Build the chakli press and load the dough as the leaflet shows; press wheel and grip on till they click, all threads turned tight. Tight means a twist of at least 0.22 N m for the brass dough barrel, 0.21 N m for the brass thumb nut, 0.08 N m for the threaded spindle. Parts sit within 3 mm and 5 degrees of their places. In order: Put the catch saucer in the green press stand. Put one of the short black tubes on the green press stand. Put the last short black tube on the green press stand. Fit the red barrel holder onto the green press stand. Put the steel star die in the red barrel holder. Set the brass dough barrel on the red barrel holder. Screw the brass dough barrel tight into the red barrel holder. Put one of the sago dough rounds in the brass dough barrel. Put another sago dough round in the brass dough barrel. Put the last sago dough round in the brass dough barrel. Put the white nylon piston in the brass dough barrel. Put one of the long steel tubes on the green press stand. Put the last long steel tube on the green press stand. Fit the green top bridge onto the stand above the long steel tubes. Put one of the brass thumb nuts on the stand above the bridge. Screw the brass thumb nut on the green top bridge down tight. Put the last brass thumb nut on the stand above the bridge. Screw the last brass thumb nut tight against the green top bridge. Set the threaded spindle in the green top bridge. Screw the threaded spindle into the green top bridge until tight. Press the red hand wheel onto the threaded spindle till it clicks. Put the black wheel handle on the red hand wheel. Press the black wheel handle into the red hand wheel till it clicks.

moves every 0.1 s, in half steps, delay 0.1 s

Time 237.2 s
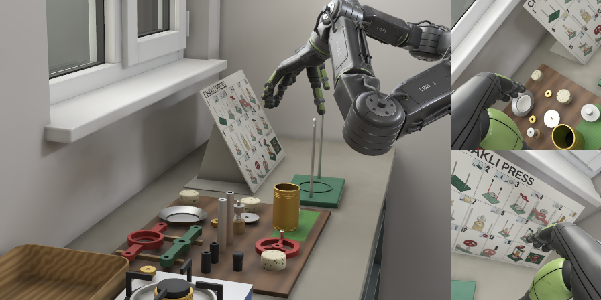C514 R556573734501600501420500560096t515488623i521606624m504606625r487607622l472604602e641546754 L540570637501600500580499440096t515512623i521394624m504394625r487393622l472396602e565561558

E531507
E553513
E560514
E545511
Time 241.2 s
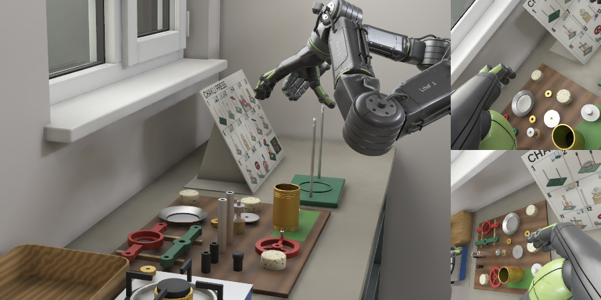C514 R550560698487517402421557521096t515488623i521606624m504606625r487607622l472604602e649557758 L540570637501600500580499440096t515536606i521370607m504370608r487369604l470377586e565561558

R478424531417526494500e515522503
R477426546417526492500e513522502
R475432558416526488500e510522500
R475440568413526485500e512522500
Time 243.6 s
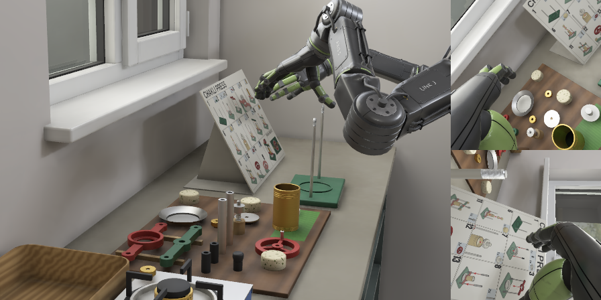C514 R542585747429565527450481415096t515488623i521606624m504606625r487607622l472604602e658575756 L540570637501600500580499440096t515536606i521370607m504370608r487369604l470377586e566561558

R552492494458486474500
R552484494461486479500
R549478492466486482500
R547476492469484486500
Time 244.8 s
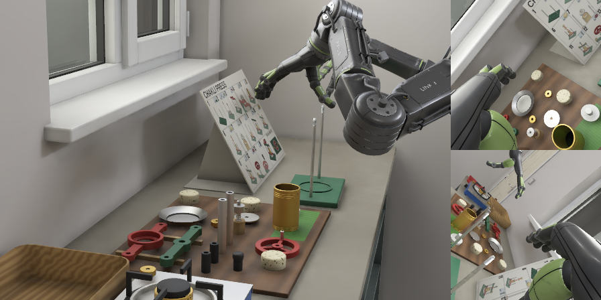C514 R568576741456581462463445426096t515488623i521606624m504606625r487607622l472604602e662574758 L540570637501600500580499440096t515536606i521370607m504370608r487369604l470377586e566561558

R502496500498500500500
hold
hold
hold
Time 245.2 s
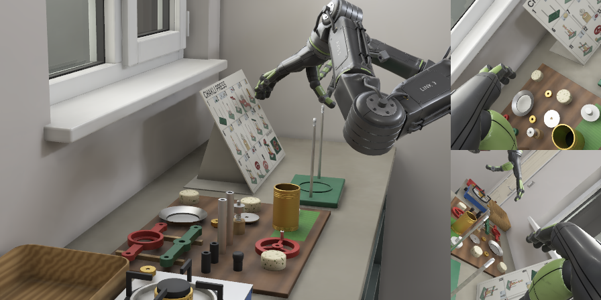C514 R568575741456581460463443426096t515488623i521606624m504606625r487607622l472604602e662574758 L540570638501600500580499440096t515536606i521370607m504370608r487369604l470377586e566561558

hold
R504498499
R506496499
hold
R504498501
hold
Rt500502501i500498501m500498500r500498500l500498501 Lt500498502i500502502m500502502r500502502l501502502
R502510500t500512501i500488501m500488500r500488500l500491505 L492508500500498500500t500491508i500512510m500512510r500512510l502510510
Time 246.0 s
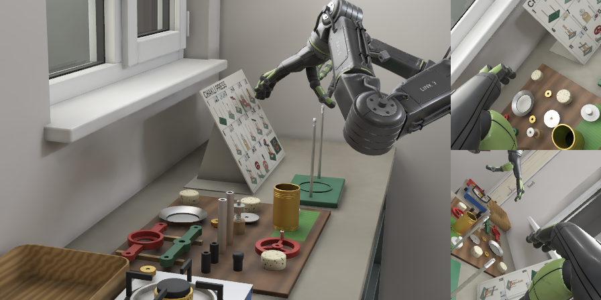C514 R569575741456581460463444426096t515488623i521606624m504606625r487607622l472604602e663574758 L540570638501600500580499440096t515536606i521370607m504370608r487369604l470377586e566561558

R502526500t500511501m500488500r500488500 L478522500500494502500t500488510l502506506
R502544500t500513500i500488500m500488500r500489500l501493503 L462538502500488502500t500490508i500512509m500512509r500512509l501505505
R502554502t500511500i500489500m500488500r500488500l501489503 L448550504500484502500t500493505i500505504m500505504r500505504l500502502
R502550502t500513500i500488500m500488500r500488500l500488502 L434564505500480502500t500495503m500501501r500503502
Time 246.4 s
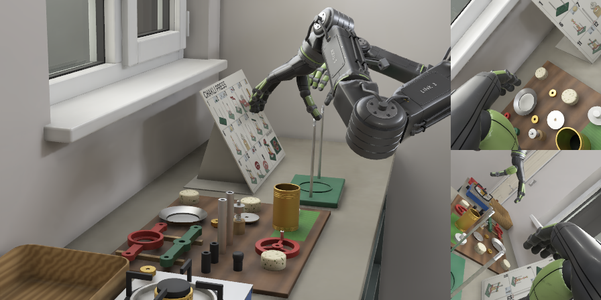C514 R569582741456581460463444426075t515502624i521591625m504592625r488593622l473593608e663577757 L534576638501600500584500446096t515525616i521383617m504383619r487383615l472387596e566563558

R502540502t500514500i500489500m500488500r500488500l499488501 L424574505501476504500t500494503i500506503m500504501
R502524500t500512500i500489500m500488500r500488500 L417580504501474504500t500503498i500502501m500501501
Rt500510500i500488500m500488500r500488500l500492499 L415582505501474504500t500501499m500501501
Rt500508500i500495500m500495500r500495500l500497499 L415582505501474506500t500491503i500505502m500503501
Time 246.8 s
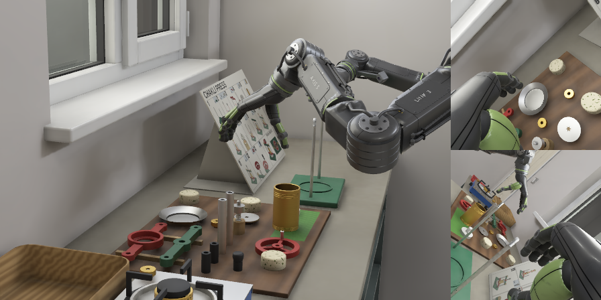C514 R568590741456581460463443426044t515518624i521576626m504577625r488577622l472579610e664580755 L516593639499600500592501461096t515521618i521387620m504385620r487384616l472388597e567570562

R504498499t500502500i500495500m500495500r500495500l500497500 L415582505501474506500t500502499i500499500m500500499
Rt500503500m500497500l500497500 L415580505501476504500t500501499i500498499m500499499
Rt500504499i500495499 L418578506501476504500t500504498m500498500
Rt500501500i500499500l500499500 L425572505501476506500
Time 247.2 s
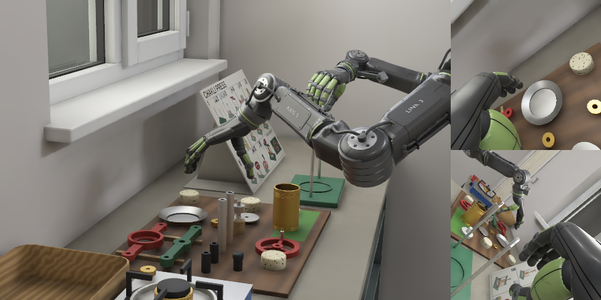C514 R569590741456581461463444426032t515523624i521570626m504570625r488571622l472573609e664580755 L498612640497600500598503479096t515521618i521386620m504385620r487384616l472388597e566579571

Rt500501500l500499500 L436562505501480506500
L448546504501484504500
L464532503501488504500
L480516502
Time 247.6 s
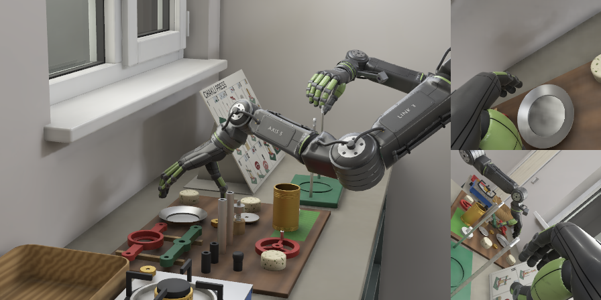C514 R568590741456581460463444426030t515524624i521569626m504570625r488570622l472572609e664580755 L484625641495600500600505492096t515521618i521386619m504385621r487384616l472388597e565585582

L494504501500498502500
hold
L502496500
hold
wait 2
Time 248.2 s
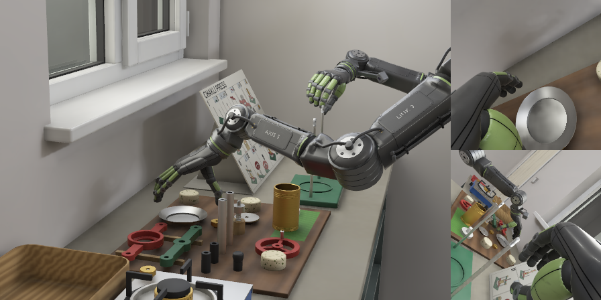C514 R569590741456581460463444426030t515525624i521569626m504570625r488570622l472572609e664580755 L482627641494600500600506494096t515521618i521386619m504385621r487384616l472388597e564586585

L504494501
hold
L502494500
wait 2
L496504503
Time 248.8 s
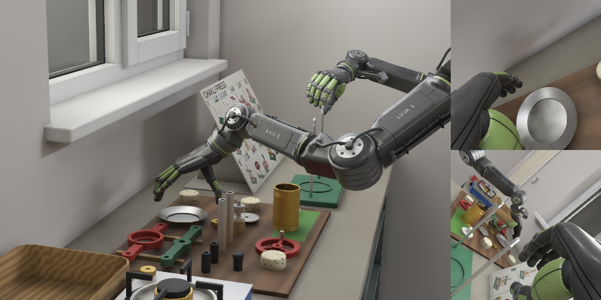C514 R569590741456581460463444426030t515525624i521569626m504570625r488570622l472572609e664580755 L482626641494600500600506494096t515521618i521386619m504385621r487384616l472388597e564585585

L489514506
L486520509
L484524509
L487528509
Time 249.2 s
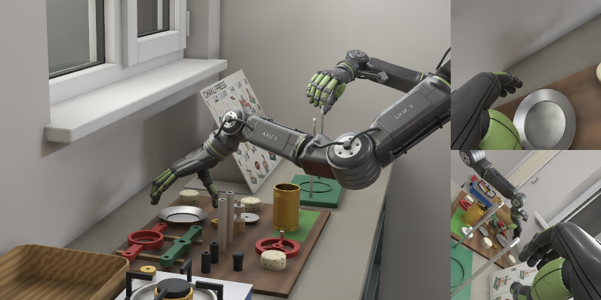C514 R569590741456581460463444426030t515525624i521569626m504570625r488570622l472572609e664580755 L480629642494600500600506494096t515521618i521386619m504385621r487384616l472388597e564586588

L495528505
L500524500
L502516500
L504508499
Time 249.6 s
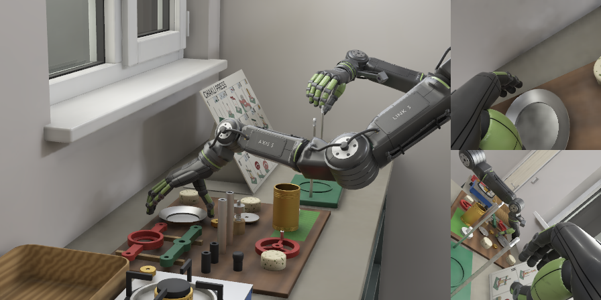C514 R569590741456581460463444426030t515525624i521569626m504570625r488570622l472572609e664580755 L478636643494600500600506494096t515521618i521386619m504385621r487384616l472388597e564587591

L502500500
hold
hold
Li500502502m500503502r500502502
Li501506502m500507501r500506502
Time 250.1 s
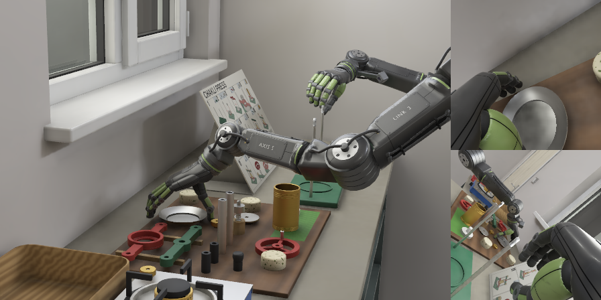C514 R569590741456581460463444426030t515525624i521569626m504570625r488570622l472572609e664580755 L478637643494600500600506494096t515521618i521386619m504385621r487384616l472388597e564588591

Li501506502m500507501r500506502
Li501506502m500507501r500507502
Li500506502r500506502
Li500507502m500504502r500506502
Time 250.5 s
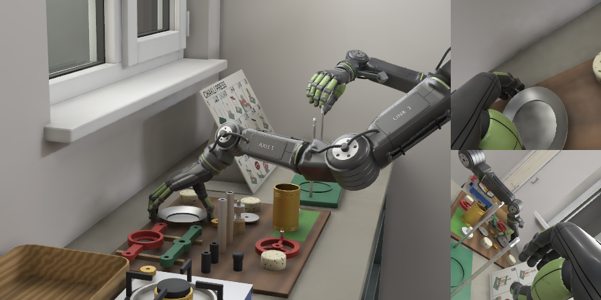C514 R569590741456581460463444426030t515525624i521569626m504570625r488570622l472572609e664580755 L478637643494600500600506494096t515521618i522392622m504393622r487391619l472388597e564588591

Li500507502m500504502r500506502
Li500507501m500504501r500505501
Li500507501m500505501
Li500507501m500505501
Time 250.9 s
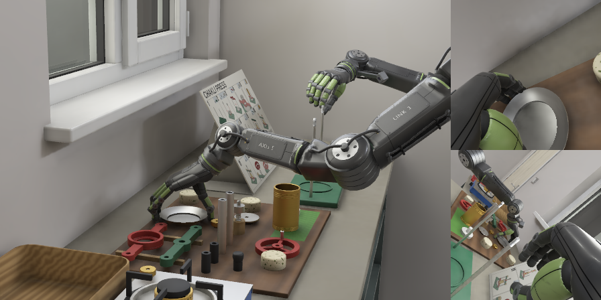C514 R569590741456581460463444426030t515525624i521569626m504570625r488570622l472572609e664580755 L478637643494600500600506494096t515521618i522400624m504398624r488399621l472388597e564588591

Li500507501
hold
L504494499
L502482500m500502500
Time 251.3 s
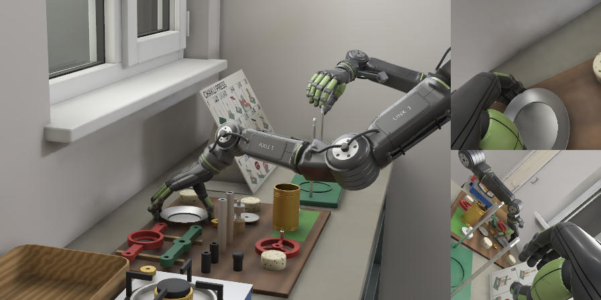C514 R569590741456581460463444426030t515525624i521569626m504570625r488570622l472572609e664580755 L478637643494600500600506494096t515522618i522401624m504402625r488400621l472388597e564588591

L502466500
L502446500
L504428499
L504406501
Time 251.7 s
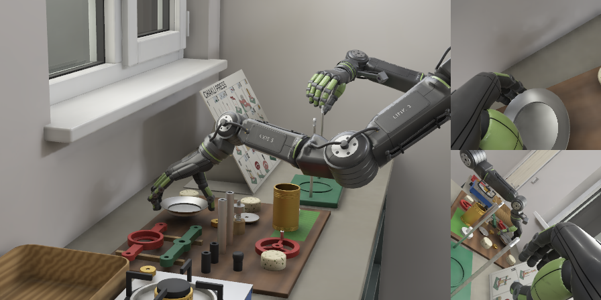C514 R569590741456581460463444426030t515525624i521569626m504570625r488570622l472572609e664580755 L478629643494600500600506494096t515522618i522401624m504403625r488400621l472388597e563586590

L509390504e478464492
L526384517500502500500
L548388533500504500500
L572410553500508500500
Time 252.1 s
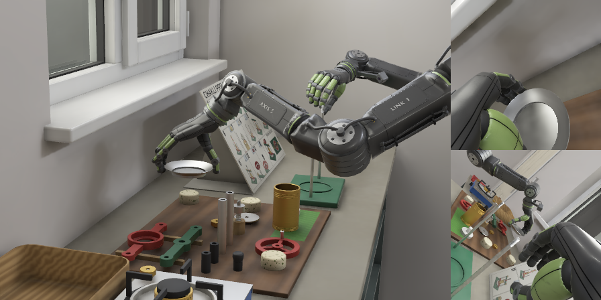C514 R568590741456581460463444426030t515525624i521569626m504570625r488570622l472572609e664581755 L481606645494600500600506493096t515522618i522401624m504403625r488400621l472388597e559580588

L589434568500510500500
L599450578500512498500
L602454579500512498500
L602456579500512500500e494500550
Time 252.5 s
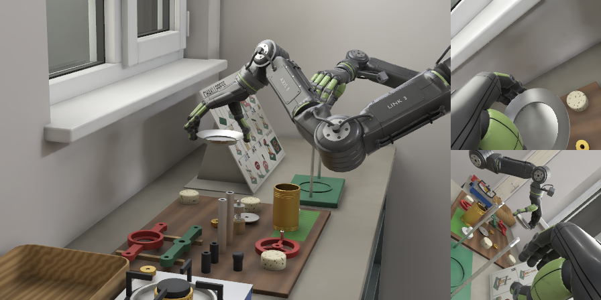C514 R569590741456581460463444426030t515525624i521569626m504570625r488570622l472572609e664581755 L500592660494600501599507486096t515522618i522401624m504403625r488400621l472388597e558579593

L602458579500512500500e493496558
R502498500 L602458579500512498500
L602456579502512498500
L601456577502512498500
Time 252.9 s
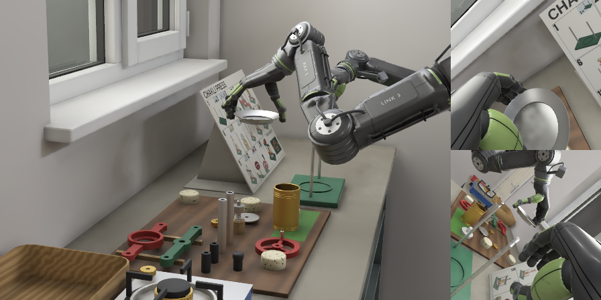C514 R569590741456581460463444426030t515525624i521569626m504570625r488570622l472572609e664580755 L521583677494600501597507477096t515522618i522401624m504403625r488400621l472388597e557578605

L604456579500512500500e485452568
L602454579500512500500e467408549
L599460574500512500500e471396551
L598484572500512498500e492428561
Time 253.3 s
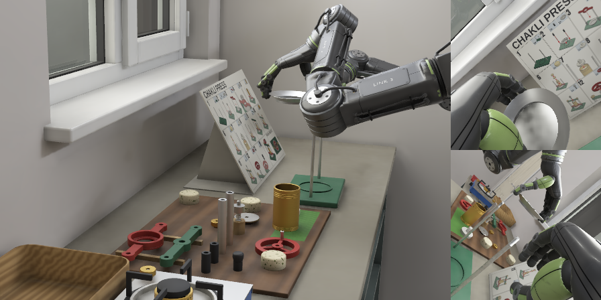C514 R569590741456581460463444426030t515525624i521569626m504570625r488570622l472572609e664580755 L546573696493600502594507467096t515522618i522401624m504403625r488400621l472388597e552563623

L591514567500510498500e508466562
L563562549502508498500e506488527
L531604524e501508496
L509626506e502534477
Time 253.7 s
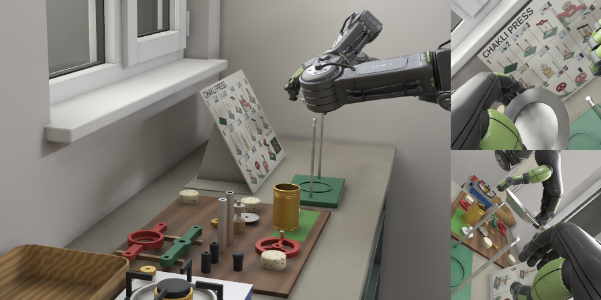C514 R569590741456580460463443426030t515525624i521569626m504570625r488570622l472572609e664580755 L559582707494600502592507462096t515522618i522401624m504403625r488400621l472388597e553558630

R499496496502500500500 L500630498
L497626496
L500618498
L502602500
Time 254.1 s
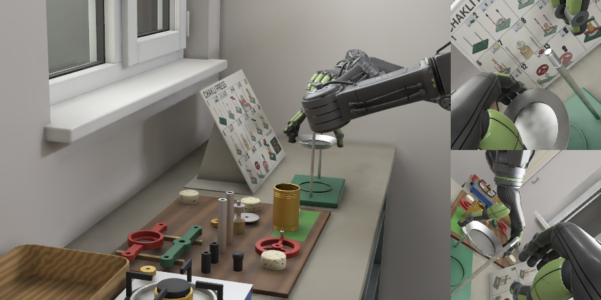C514 R569590741456581461463444426030t515525624i521569626m504570625r488570622l472572609e664580755 L560610707495600503592506462096t515522618i522401624m504403625r488400621l472388597e555568626

L502584498
R502498498 L500564498500500502500
L500546498
L502522498
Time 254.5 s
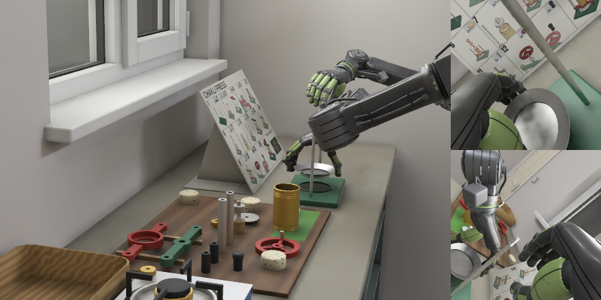C514 R569590741456581461463444426030t515525624i521569626m504570625r488570622l472572609e664580755 L560628707494600502592506462096t515522618i522401624m504403625r488400621l472388597e559579624

hold
hold
hold
R502498498
L500498498
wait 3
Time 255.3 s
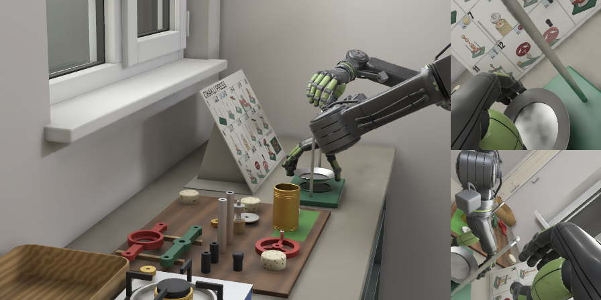C514 R569590741456581461463444426030t515525624i521569626m504570625r488570622l472572609e664580755 L560629707494600503592507462096t515522618i522401624m504403625r488400621l472388597e560579623

L501500496
L501504496
L503506493500500498500
L503506493
L503506493
